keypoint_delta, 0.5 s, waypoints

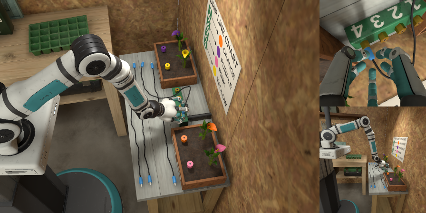R 76 1231 765, 65 67 36, 58 -75 33, 35, tips 0 -24 146, 23 -7 146, 15 22 147, -16 21 147, -23 -8 146. Base. Camera 1342, -2 84 54, 100 2 0

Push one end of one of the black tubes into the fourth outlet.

R500498500507491504493509496t500506500i494501500m495493499r506494499l506502500 B500500500
